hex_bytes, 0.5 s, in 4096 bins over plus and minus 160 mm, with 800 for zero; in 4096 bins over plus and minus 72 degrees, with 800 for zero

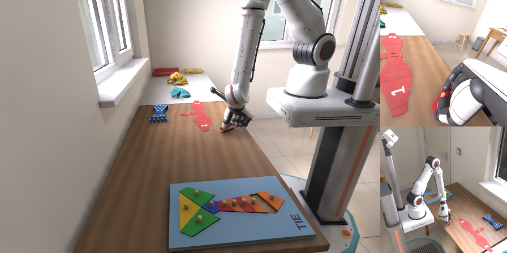R 171 461 929, -28 93 25, 65 0 76, 9, tips 24 45 155, 25 89 157, 9 61 105, -14 57 94, -30 55 84. Base. Camera 476, -2 43 90, 100 4 0

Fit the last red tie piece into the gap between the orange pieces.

7FF809818800800800FFF80282E8018147937F9800800800800800800800800800800800800
